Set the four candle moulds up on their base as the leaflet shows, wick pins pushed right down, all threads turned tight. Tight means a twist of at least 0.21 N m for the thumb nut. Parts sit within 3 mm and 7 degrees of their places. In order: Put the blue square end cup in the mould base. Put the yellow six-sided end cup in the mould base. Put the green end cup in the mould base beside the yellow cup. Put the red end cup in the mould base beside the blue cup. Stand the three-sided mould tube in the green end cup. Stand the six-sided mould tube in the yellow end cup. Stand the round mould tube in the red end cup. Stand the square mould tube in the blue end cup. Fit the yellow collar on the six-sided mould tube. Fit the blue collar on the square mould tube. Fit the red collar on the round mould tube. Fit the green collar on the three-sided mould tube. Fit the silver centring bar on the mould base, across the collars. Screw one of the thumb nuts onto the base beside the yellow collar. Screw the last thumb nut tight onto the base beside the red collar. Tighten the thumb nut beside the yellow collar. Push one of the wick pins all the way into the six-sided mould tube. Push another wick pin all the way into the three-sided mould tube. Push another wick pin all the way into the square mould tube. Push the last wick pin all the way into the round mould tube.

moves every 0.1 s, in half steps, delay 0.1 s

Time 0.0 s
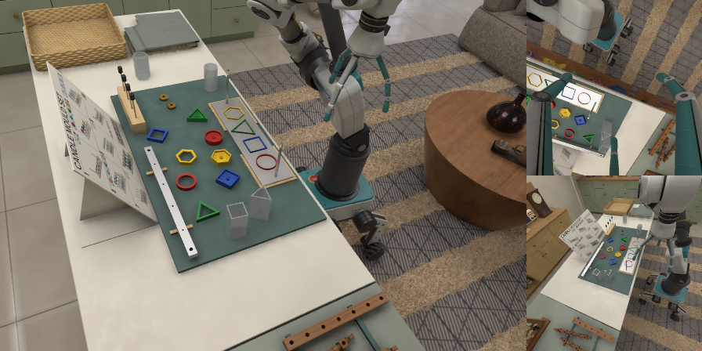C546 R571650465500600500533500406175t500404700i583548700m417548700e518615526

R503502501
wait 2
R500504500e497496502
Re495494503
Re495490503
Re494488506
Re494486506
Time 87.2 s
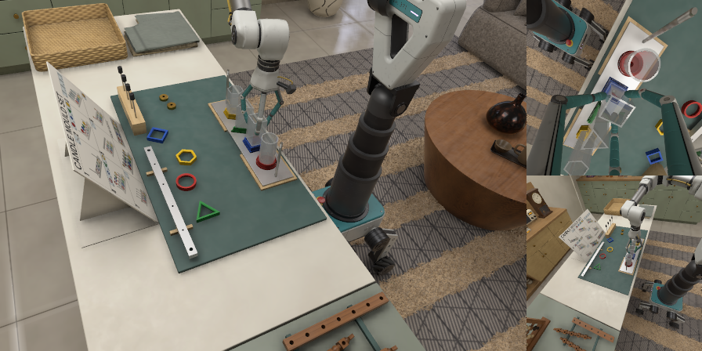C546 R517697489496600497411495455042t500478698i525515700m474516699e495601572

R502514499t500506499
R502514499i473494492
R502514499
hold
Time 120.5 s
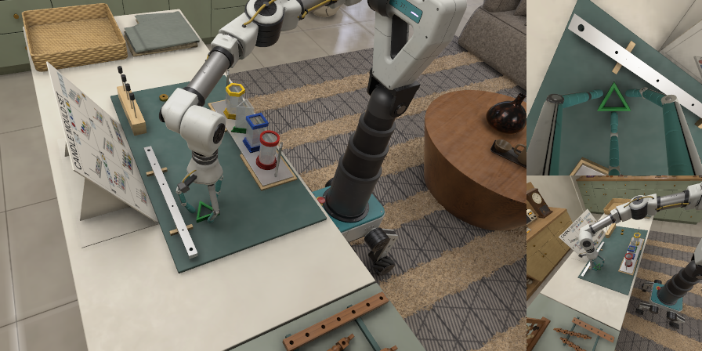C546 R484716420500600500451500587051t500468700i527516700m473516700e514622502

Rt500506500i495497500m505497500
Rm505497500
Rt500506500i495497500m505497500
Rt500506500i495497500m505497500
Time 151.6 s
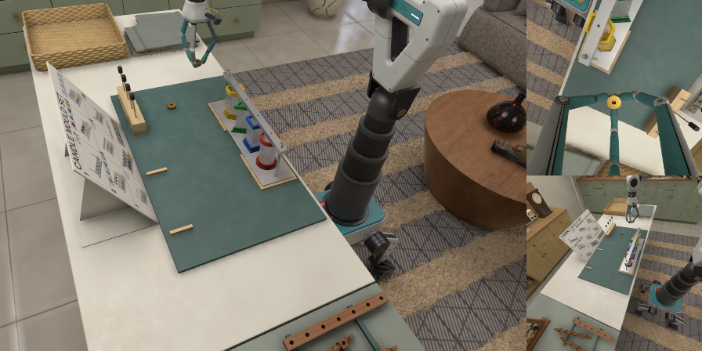C546 R469677541499600500409499458023t500482698i515509699m484510699e516599615

R634482496502470499500
R607506494499474498500
R577526497499478498500
R544528497
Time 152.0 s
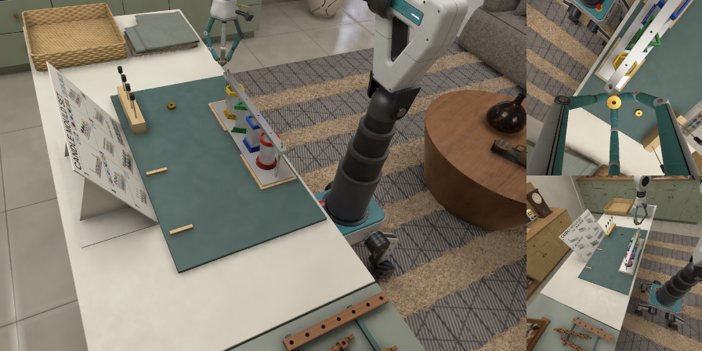C546 R488674540499600500417499444023t500482698i515509699m484510699e522600622

R523520499
hold
hold
Rt500514496i480490492m519485492
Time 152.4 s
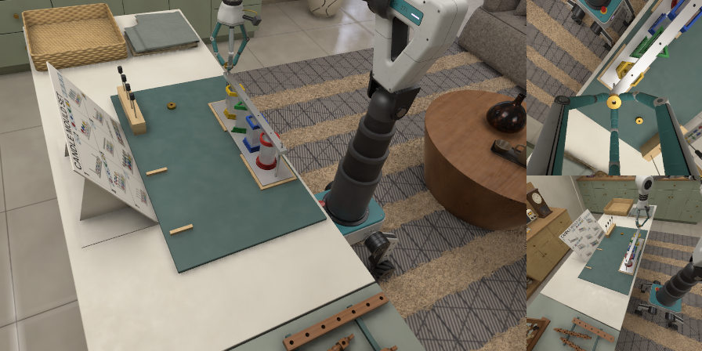C546 R492677540500600500419499441023t500482698i515509699m484510699e523601623

hold
hold
hold
R503502498
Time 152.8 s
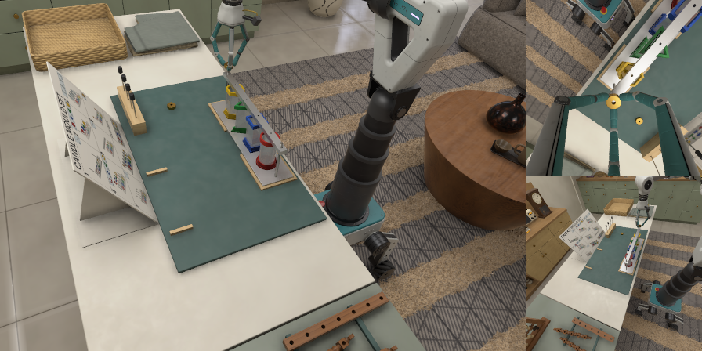C546 R492678540500600499419500441023t500481699i514509699m483509699e523601623

R502506496
R502510496m520487491
R501514497502500499500
R502514499
R502516499
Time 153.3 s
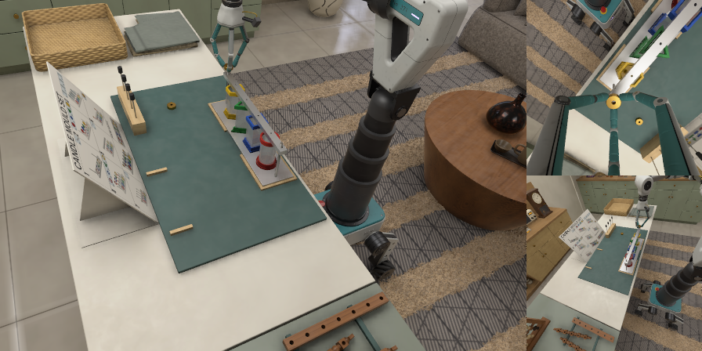C546 R492679540500600500419500441023t500481699i514509699m483509699e523602623

R504516499
R504516499
R503514498
R502510499
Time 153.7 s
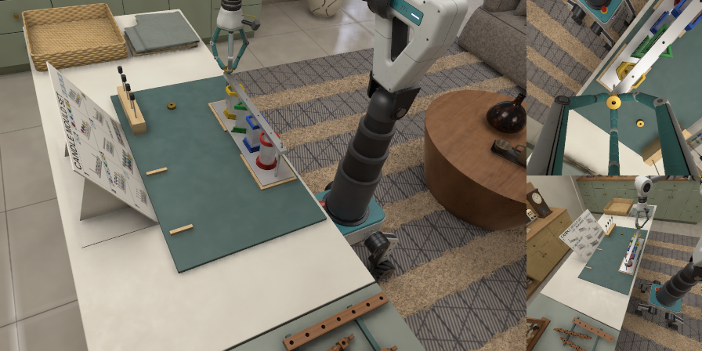C546 R492681540500600500419500441023t500482699i514509699m483509699e522602622

Ri482489493m521487492
hold
hold
R504500499501544502500e503494505
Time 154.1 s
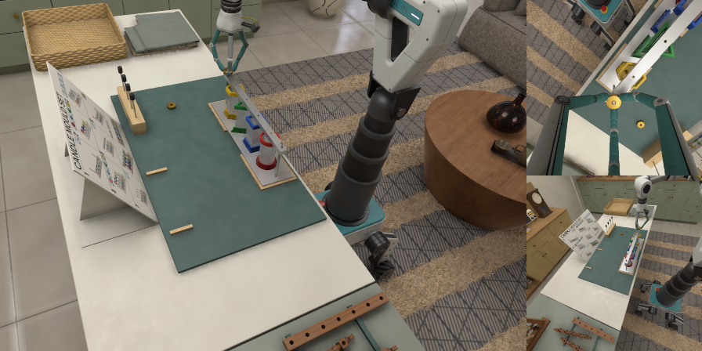C546 R491683540500600500419500441023t500481699i514509699m483509699e522602622

R504500499501588502500
R504500499500624500500
R504500499500638500500
R504500499500644500500e503498505
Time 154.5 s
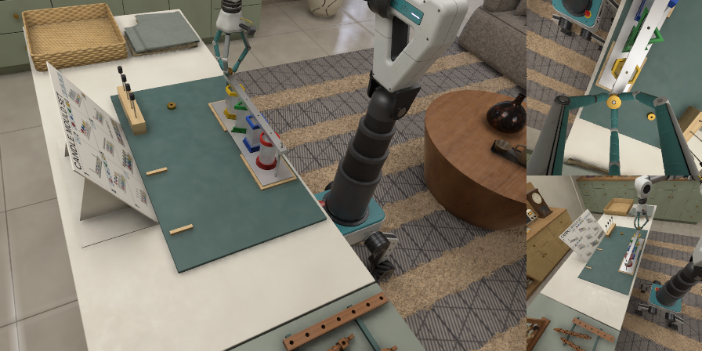C546 R491683540500600500404500473023t500482699i515508699m484510699e522602622

R504500499500646500500
R504500499500646500500i479490492m519484492
R504500499500646500500
R504500499500646500500
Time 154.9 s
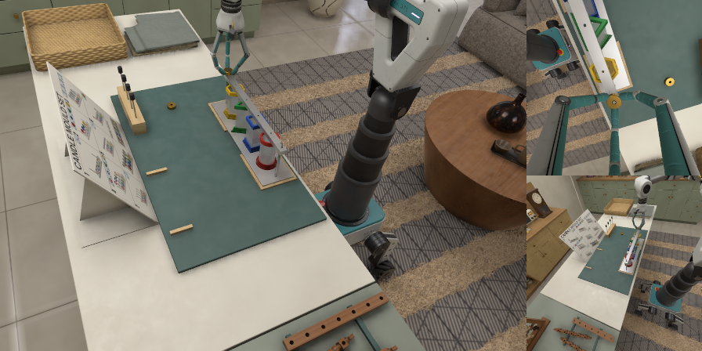C546 R491683540500600500413500549023t500482698i515508699m484510699e522602622

R506500498500646500500
R506500498500646500500
R506500498500646500500
R506500498500646500500
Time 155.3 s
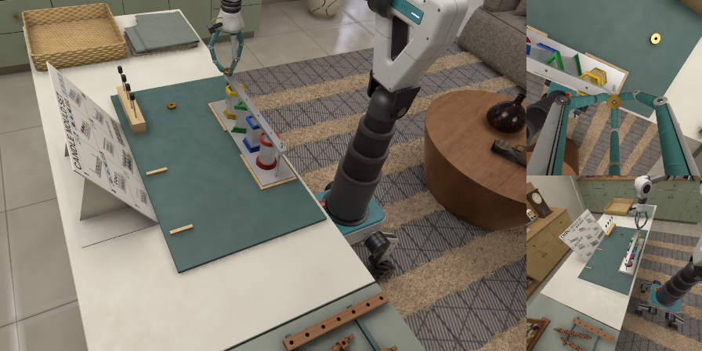C546 R491683540500600500474500597023t500482699i515508699m484510699e522603622

R506500498500646500500
R505500497500646500500
R505500497500646500500
R505500497500646500500
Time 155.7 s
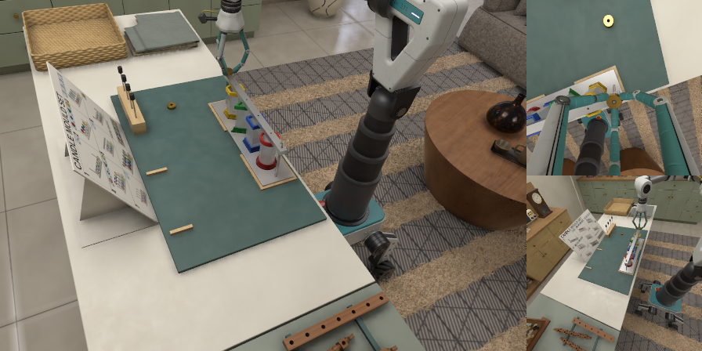C546 R491683540500600500551500586023t500482699i516508699m485510699e523604622

R505500497500646500500
R505500497500646500500i479492492m518484491
R505500497500646500500
R504500495500646500500
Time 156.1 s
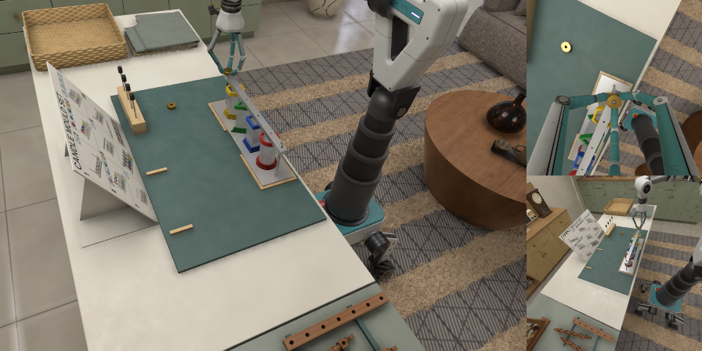C546 R491683540500600500597500523023t500481699i516508699m485510699e523604622

R504500495500646500500
R504500495500646500500
R502500496500646500500
R502500496500646500500
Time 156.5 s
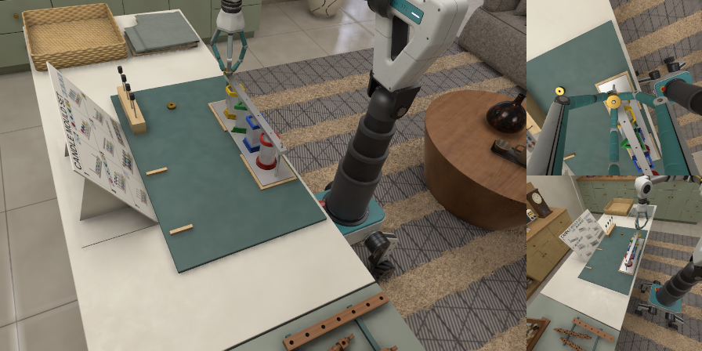C546 R492683540500600500585500447023t500481699i515508699m484509699e523605622

R503500498500646500500
R503500498500646500500
R503500498500640500500t500511497i485494495m514489495
R503500498500602500500t500504499i495498498m505496498
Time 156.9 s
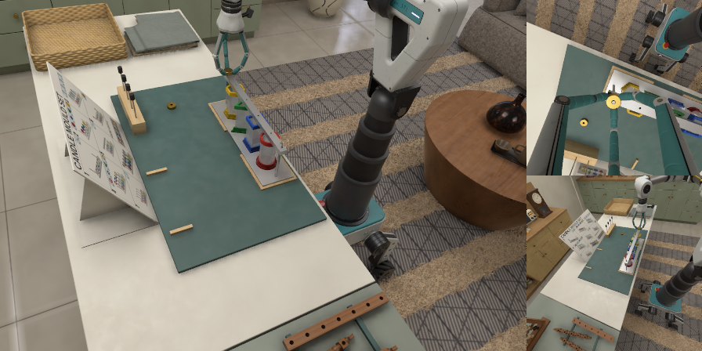C546 R492683540500600500521500402023t500481699i515508699m484509699e522606622

R503500498500560500500t500499500i501500500m500501500
Rt500499500i501501500m499501500
Rt500498500i502501500
Rt500498500i502501500m499500500
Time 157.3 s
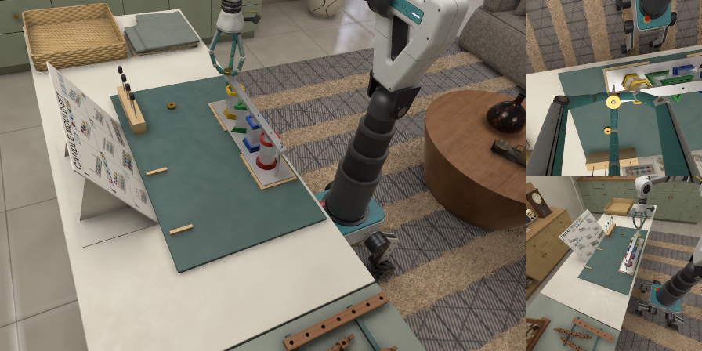C546 R492683540500600500477500403027t500479699i516508699m482510699e522606622

Rt500495500i506503500m496502500
Ri505504500m495502500
Ri504503500
Rm499501500
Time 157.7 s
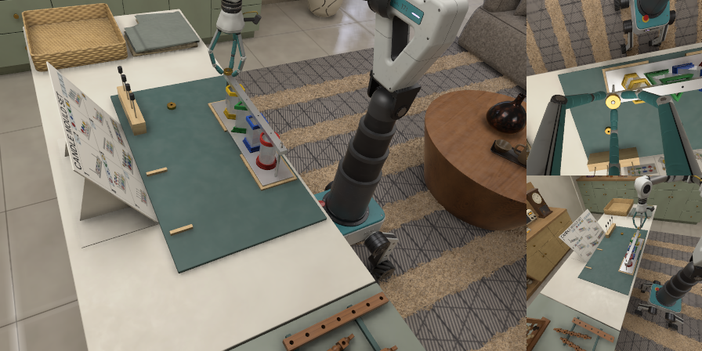C546 R492683540500600500476500403037t500474699i521511699m479512699e523606622

hold
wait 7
R501500502501486502500
R499498503501468502500
R499498503500430500500
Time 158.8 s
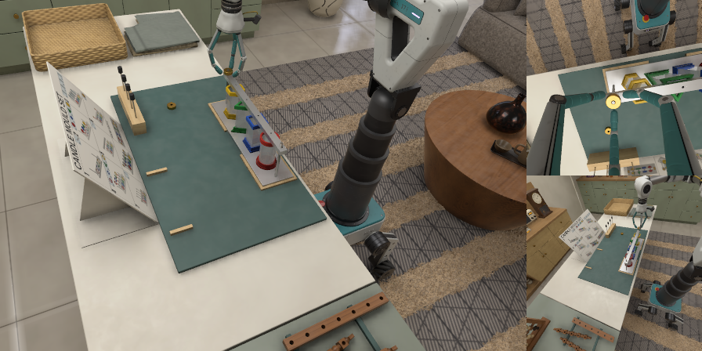C546 R492683540500600500477500403039t500474699i522513699m477513699e523606622

R501500502500394500500
R502500499500368500500
R502500499500356500500
R503500498500352500500
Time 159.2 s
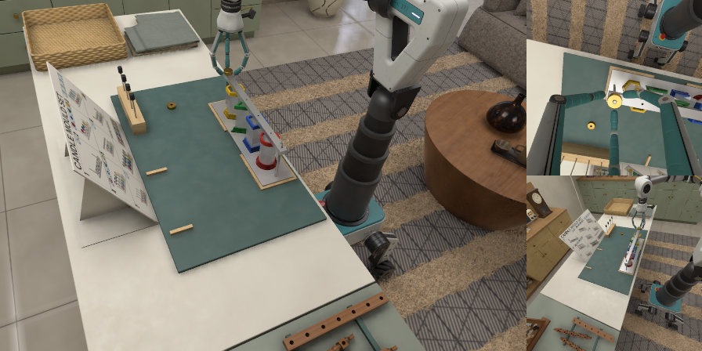C546 R491682540500600500525500403039t500474699i522513699m477513699e523607623

R503502498500350500500e504492507
R503502498498350501500
R502500499498350501500
R503500501500350500500
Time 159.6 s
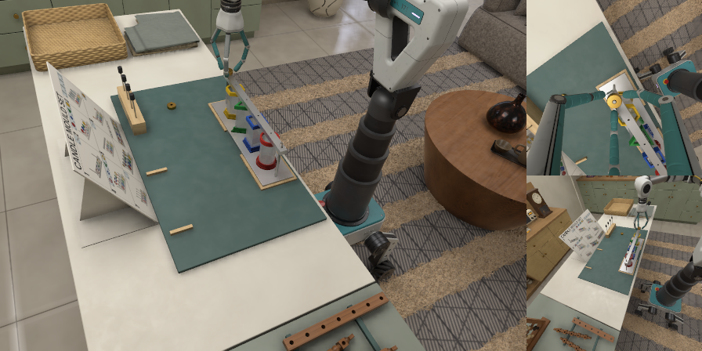C546 R491682540500600500587500451039t500474699i522513699m477513699e523606623

R503500501501350502500
R502502499501350502500
R503502498500350500500
R503500498500348500500
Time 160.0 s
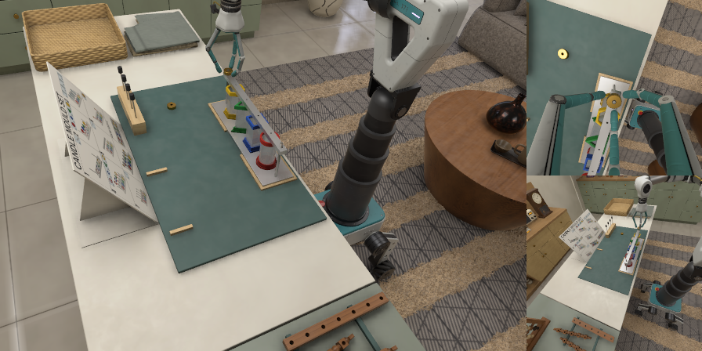C546 R491682540500600500595500531039t500474699i522513699m477513699e523607623

R504500499500348500500e506494508
R502500499498348501500
R502500499498350501500
R502500499500350500500
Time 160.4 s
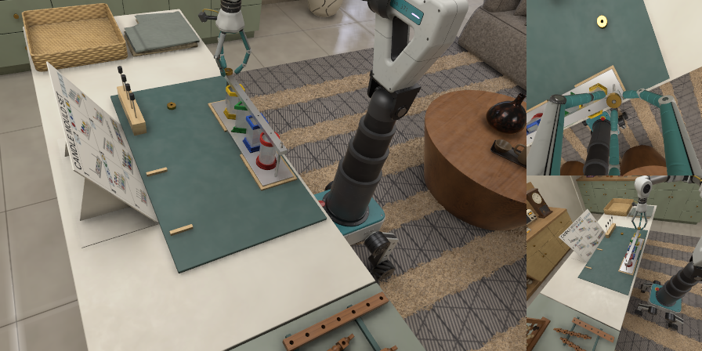C546 R491682540500600500542500591039t500474699i522513699m477513699e523607623

R502500499500350500500
R503502498500350500500
R504502499500350500500e504496502
R503502501500350500500
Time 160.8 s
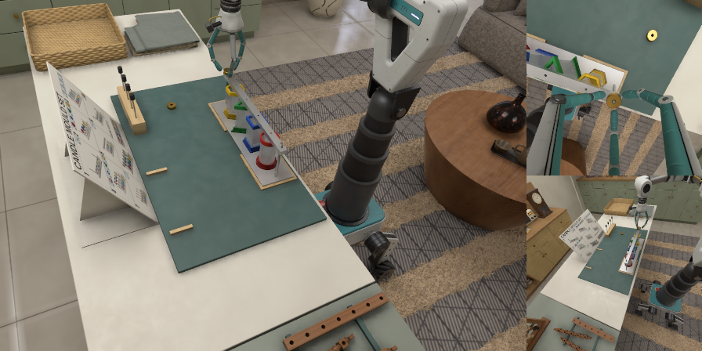C546 R491682540501600500462500592039t500474699i522513699m477513699e523607623

R503500501498350501500
R502502499500350500500
R502500499500348500500
R503500498501348502500
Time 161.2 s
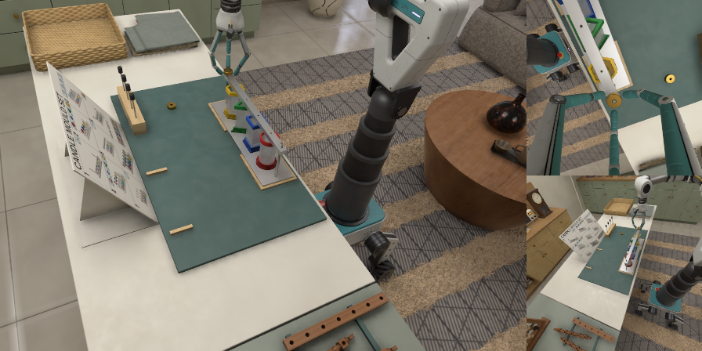C546 R491683540500600500406500535039t500474699i522513699m477513699e523607623

R503500498500350500500e503494505
R504500499500350500500
R503500501500358500500
R502500499500394500500
